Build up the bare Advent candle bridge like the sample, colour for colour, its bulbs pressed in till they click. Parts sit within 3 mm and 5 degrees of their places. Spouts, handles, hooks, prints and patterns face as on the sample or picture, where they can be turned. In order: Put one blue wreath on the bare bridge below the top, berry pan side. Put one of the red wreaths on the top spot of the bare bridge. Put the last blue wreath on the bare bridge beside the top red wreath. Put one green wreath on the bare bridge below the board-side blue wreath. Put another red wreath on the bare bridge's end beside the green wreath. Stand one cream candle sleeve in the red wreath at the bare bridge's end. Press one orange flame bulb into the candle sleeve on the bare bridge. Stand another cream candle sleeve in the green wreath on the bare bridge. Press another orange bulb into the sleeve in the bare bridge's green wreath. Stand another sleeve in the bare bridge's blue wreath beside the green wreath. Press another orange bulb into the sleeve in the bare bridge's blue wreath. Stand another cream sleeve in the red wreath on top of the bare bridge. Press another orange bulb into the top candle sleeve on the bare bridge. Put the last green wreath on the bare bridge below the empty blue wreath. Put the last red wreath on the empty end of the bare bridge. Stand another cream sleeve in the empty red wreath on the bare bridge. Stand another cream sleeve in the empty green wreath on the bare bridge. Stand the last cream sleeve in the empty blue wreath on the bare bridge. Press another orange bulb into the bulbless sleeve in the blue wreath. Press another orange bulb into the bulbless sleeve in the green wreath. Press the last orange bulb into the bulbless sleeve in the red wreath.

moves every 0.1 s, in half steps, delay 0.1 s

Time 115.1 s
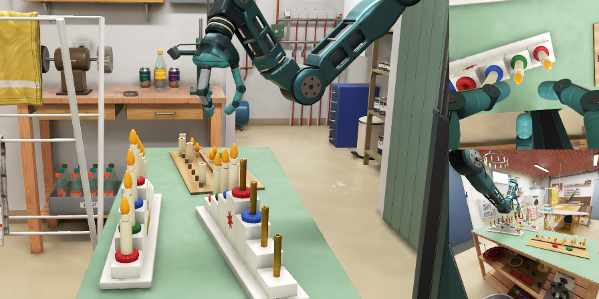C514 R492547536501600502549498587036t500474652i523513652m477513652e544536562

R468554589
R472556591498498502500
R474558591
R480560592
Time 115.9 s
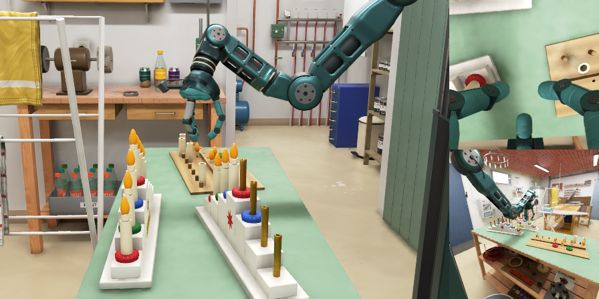C514 R481571575500600501549499587036t500473652i523513652m477513652e548543585

R496564590
R498564588
R502564580
R503556560500500502500
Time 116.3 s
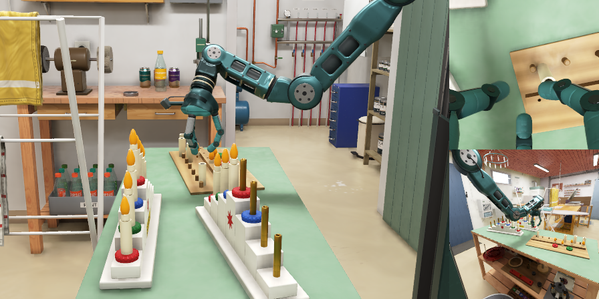C514 R481586595501600500548500588036t500473652i523513652m477513652e551545595

R503546536
R502526516500500500500
hold
hold
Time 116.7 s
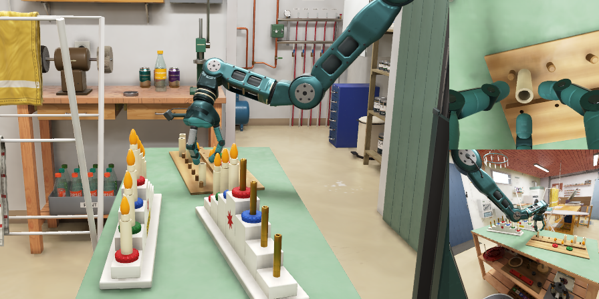C514 R481593600500600500548500588036t500473652i523513652m477513652e552545598

hold
hold
R502514500t500503500i498499500m502499500
R502530500t500505500i496498500m504498500
R502532500t500505500
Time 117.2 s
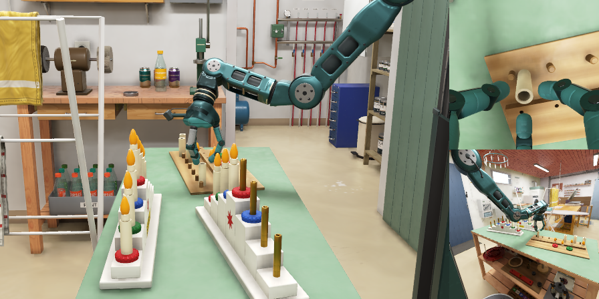C514 R481595600500600500548500588034t500475652i522513652m478513652e553545597

R500524500t500505500i496498500m504498500
R500514500t500505500i496498500m504498500
Rt500505500i496498500m504498500
Rt500505500i496498500m504498500
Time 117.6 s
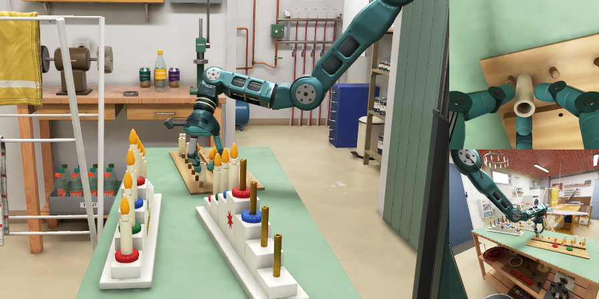C514 R481599600500600500548500588024t500481652i518510652m482510652e553545597

Rt500505500i496498500m504498500
Rt500501500i499500500m501500500
R500496500t500504497i493496496m506496496
R500476500t500509495i487493493m513493493
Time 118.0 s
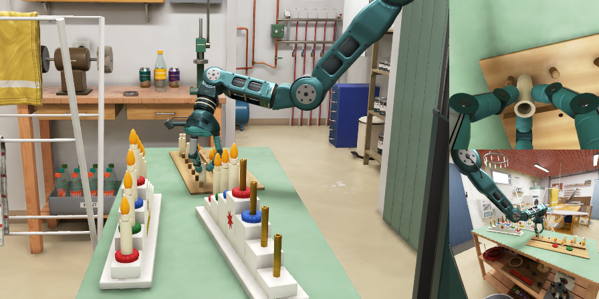C514 R481599600500600500548500588018t500484653i515509653m484509653e553545597

R500450498t500513493i484491490m516491490
R500422492i485491491m515491492
R498404482
R499402464500498500500
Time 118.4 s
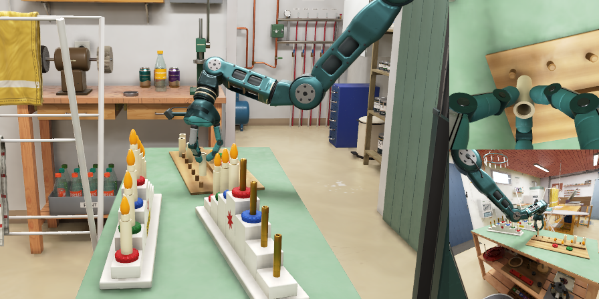C514 R482589600500600500548500588015t500485652i514508652m485508651e552545597

R499410442
R502424424
R502436414500498498500
R506446406
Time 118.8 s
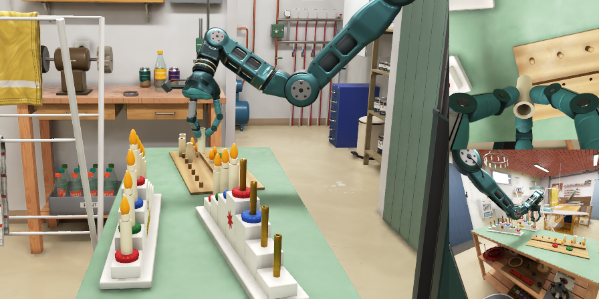C514 R481570589499600500547500588015t500485652i514508652m485508652e548542593

R508450404500498500500
R512454402500496500500
R514458400
R518462400498498500500
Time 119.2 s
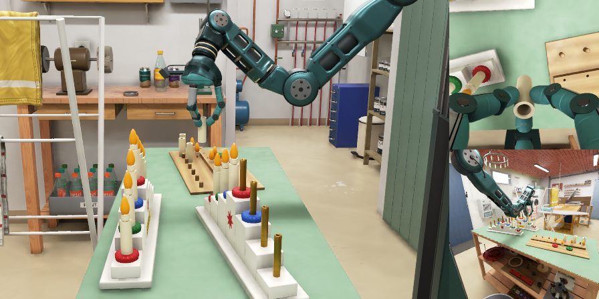C514 R483559568500600501545499589015t500485652i514508652m485508652e545540583

R520462400498498500500
R522464401
R526466401500496500500
R530468401
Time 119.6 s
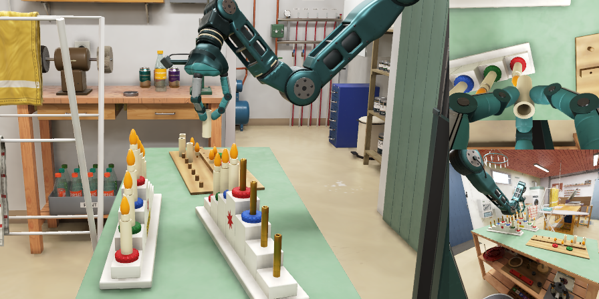C514 R488550544500600500544500590015t500485652i514508652m485508652e543537569

R534468401
R536470403498498500500
R538470403498496500500
R544474403
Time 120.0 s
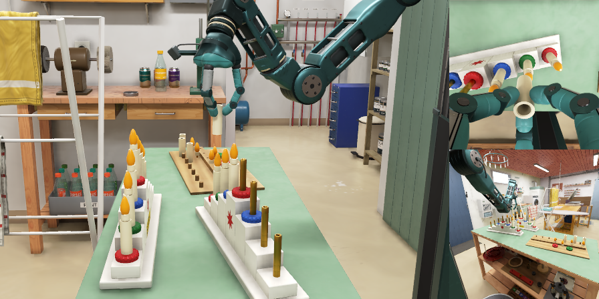C514 R494545526500600500542500591015t500485652i514508652m485508652e544535559

R546480405500498500500
R542492417500498500500
R536502433
R523518461498498500500
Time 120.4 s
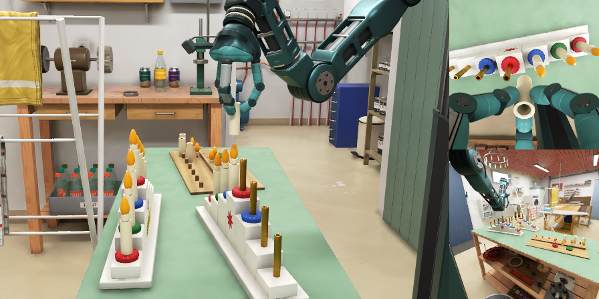C514 R505541504500600500540500592015t500485652i514508652m485508652e549532545

R512528482
R504522496i486492492m515490491
hold
Rm515490491
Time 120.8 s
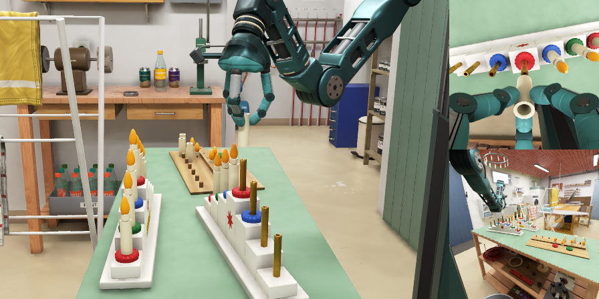C514 R507545501500600500539500592015t500485652i514508652m485508652e551534545

Rm514490491
R500502500m514490491
R500510502500500498500m514490491
R502520502m514490492
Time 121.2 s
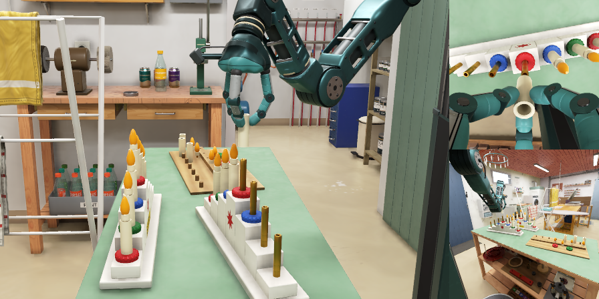C514 R507545500500600499539501592015t500485652i514508652m486508651e551534545

R502526502m514490492
R500526500m514490492
R500524500m514490492
R500524500m514490491
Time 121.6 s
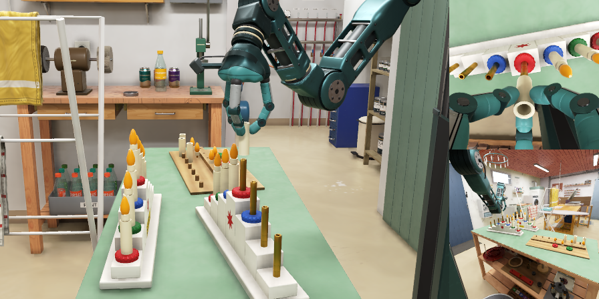C514 R507550501501600499539500592015t500485652i514508652m486508651e553537546

R500530500m514490491
R500538500m514490491
R500550500m514490492
R500558500m514490492
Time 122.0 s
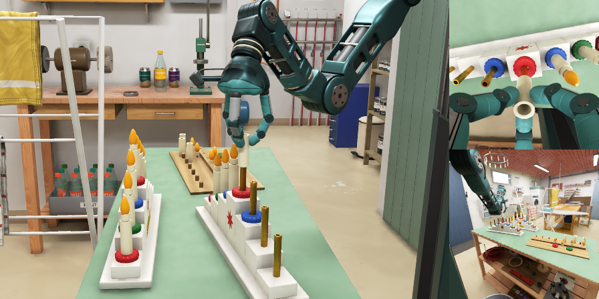C514 R507558501501600500539500592015t500485652i514508652m486508651e556541549

R500552500m514490492
R500538500500500500500i486491492m514490492
R502520500i486491492m514490491
Ri486491492m514490491
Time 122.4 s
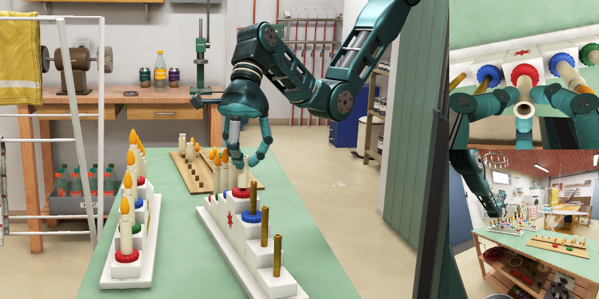C514 R507568501501600500539500592015t500485652i514508652m486508652e559544551

Ri486491492m514490491
Ri486491492m514490492
R500500502t500509496i490493494m511492494
Rt500503498i496498498m504497498
R500498500t500499500i501500500m499500500
R500476500t500499500
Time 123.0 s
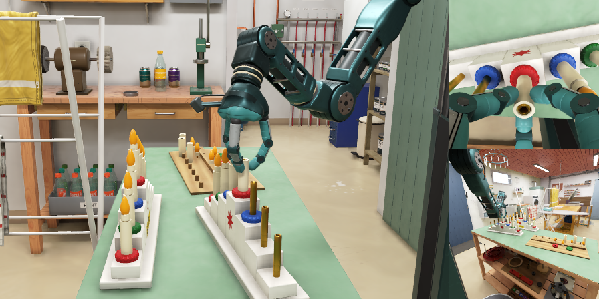C514 R507568501501600500539500592016t500484652i514508652m485509652e559544551

R498448502t500498500i501501500m499501500
R496420508t500498500i502501500m498501500
R496408518t500494500i505503500m495503500
R489418538500502500500t500491500i507504500m493504500
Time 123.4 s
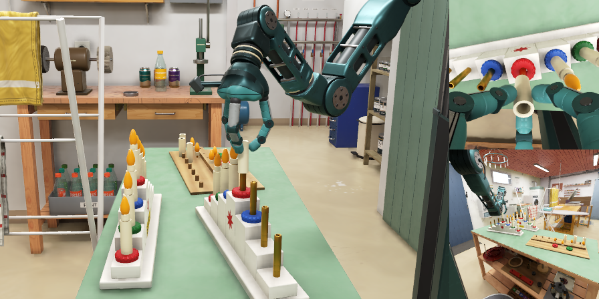C514 R507555502501600499539500592022t500482652i516509652m483510652e556540549

R483440560500504498500
R476466583500506498500i504502500
R472486599502508500500
R473504607502508500500
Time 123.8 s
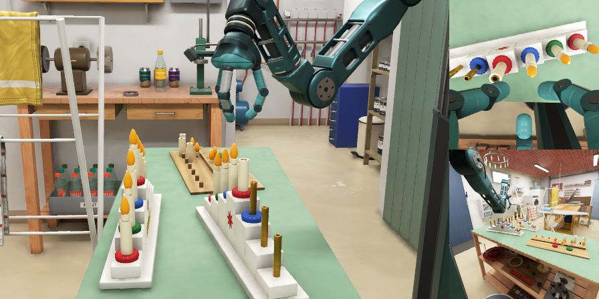C514 R503544516501600499542500591037t500473652i523513652m477514652e549536552

R473514607500508500500
R475522605500508500500
R477526605500508500500
R479530606500510500500
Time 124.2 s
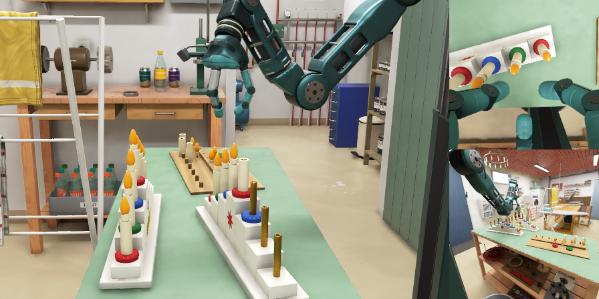C514 R497548538500600499548501588037t500473652i523513652m476514652e547539565

R479532606502510500500
R479532604502510500500
R481534604500510500500
R483534604500512500500
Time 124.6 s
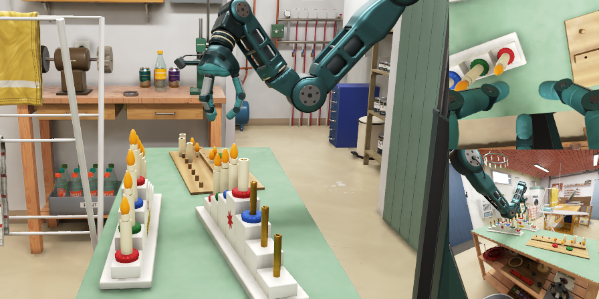C514 R493554561500600499554501584037t500473652i523513652m476514652e548543578

R485536604500512502500
R487538604500512502500
R489538606502514502500
R489536604502516500500
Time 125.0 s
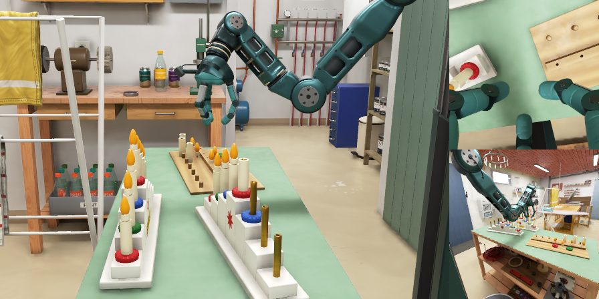C514 R490562583499600498561502579037t500473652i523513652m476514652e552546589

R491538604500516500500
R491538604500516502500
R493540604502516502500
R496538602502518502500
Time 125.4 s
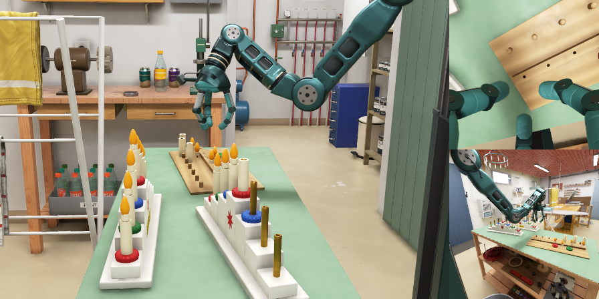C514 R488570605499600498570502571037t500473652i523513652m476514652e554546599

R497540604500520502500
R498540602500522502500
R500540602502524502500
R502540602502528502500
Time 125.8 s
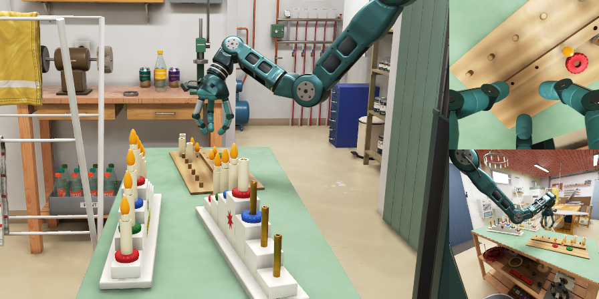C514 R487579627498600498580503559037t500473652i523513652m476514652e557545608

R502542600502532502500
R502540592502534502500
R502536580502536502500
R504530564502538504500
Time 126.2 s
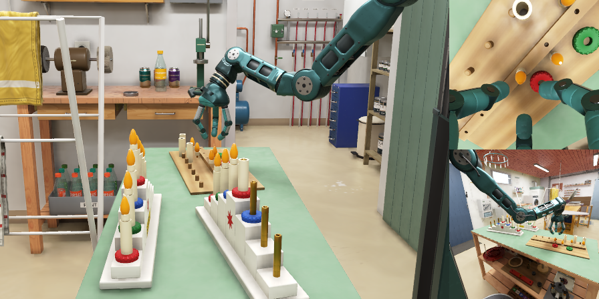C514 R488588648497600499592503539037t500473652i523513652m476514652e558543615

R503524550502536504500
R503520534502536502500
R501516524502536502500
R502516514502536502500
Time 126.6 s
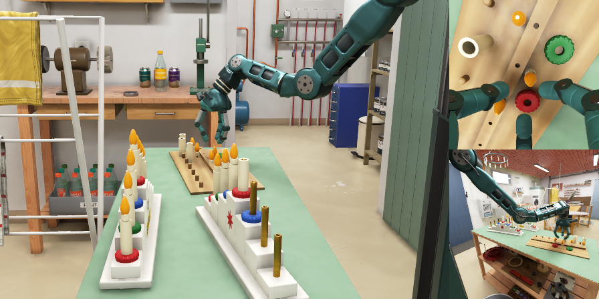C514 R489593658495600501599505513037t500473652i523513652m476514652e559542618

R500514508502536502500
R500510502502530502500
R500506500502522502500
hold
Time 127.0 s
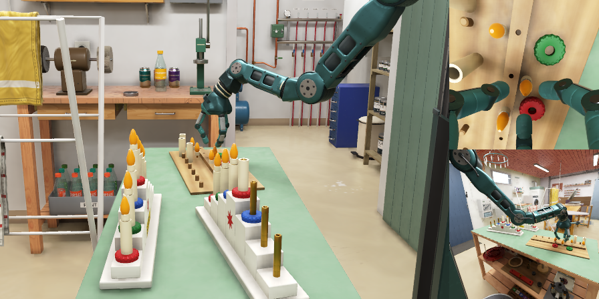C514 R489596660494600503599506487037t500473652i523513652m476514652e561545615

hold
hold
R500518500t500504500i497498500m503498500
R500534502
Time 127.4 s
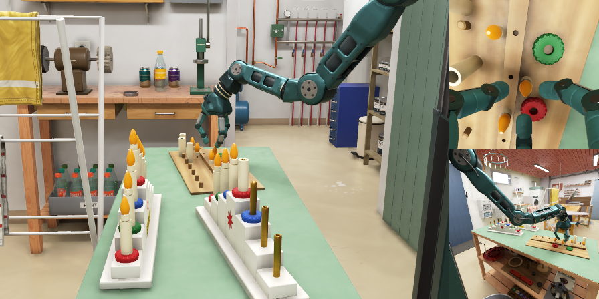C514 R488597660494600504599507486036t500474652i523513652m477513652e561545615

R502538502500502500500t500504500i497498500m503498500
R500534502t500504500i497498500m504498500
R500530500t500504500i497498500
R500524500t500504500i497498500m504498500
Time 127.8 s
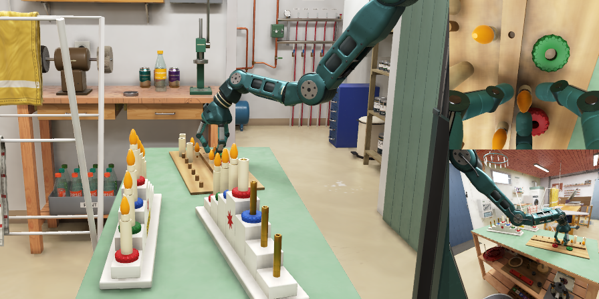C514 R489604660494600503599506485027t500479652i519511652m481511652e561545615

Rt500504500i496498500m504498500
R500504500t500504500m504498500
Rt500504500i496498500m504498500
Rt500504500i496498500m504498500
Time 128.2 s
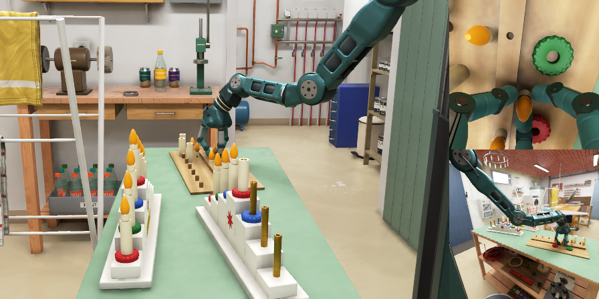C514 R489606660494600504599507485016t500485652i515509652m485508652e561545615

Rt500504500i496498500m504498500
R500496498t500502500i496498500m501500500
R502476492500498500500t500504498i494497497m506496497
R502452480500494500500t500513493i484491489m517490489
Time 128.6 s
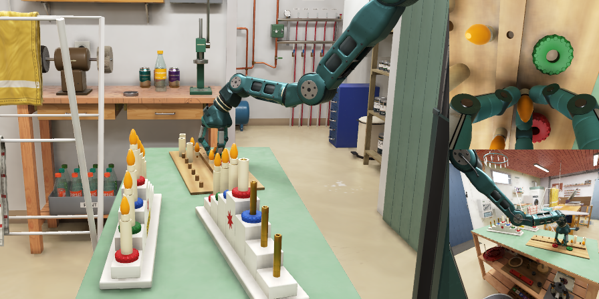C514 R489605660494600504599506486013t500487653i513507653m486508653e561545615

R505436456500488498500t500519488i476486482m525485482
R508430430500484498500t500516491i480489486m521488486
R510432414500482500500t500517490i478487485m523487484
R510440406498480500500t500519488i476486482m525485481
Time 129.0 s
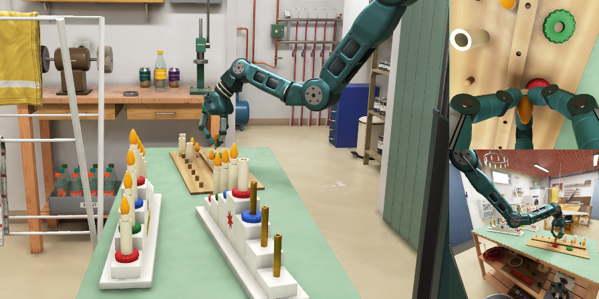C514 R490592649494600504600507495009t500488651i511507651m488507652e564548610

R510446402498476498500t500520488i474485481m527485480
R510450400498476498500
R512452398498476498500
R513456396498476498500
